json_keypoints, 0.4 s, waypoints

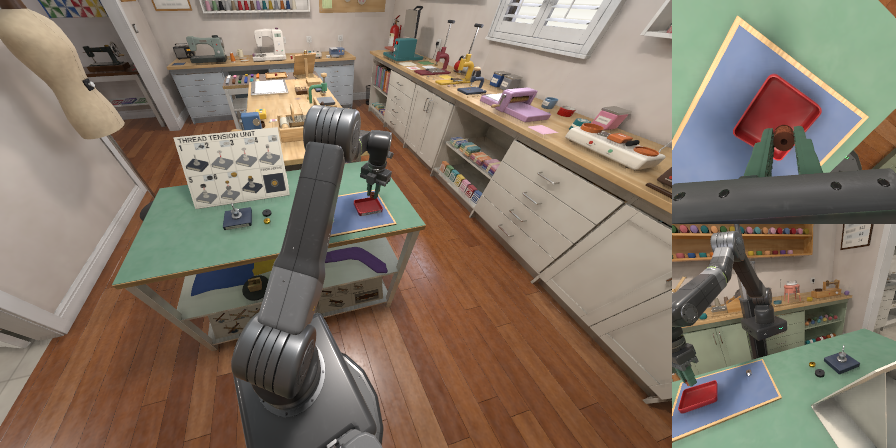R 484 -527 90, 0 0 -100, -89 -45 0, 21. Base. Camera -98 -42 675, 61 -33 -72, -47 -88 0
{"arm": {"points": [483.9, -527.4, 210.1, 502.3, -517.8, 90.1, 465.4, -536.2, 90.1]}, "base": [0.0, 0.0, 0.000]}

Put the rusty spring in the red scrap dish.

{"arm": {"points": [481.7, -534.5, 209.9, 498.3, -526.5, 89.8, 464.8, -542.7, 89.9]}, "base": [-0.2, 0.2, 0.000]}
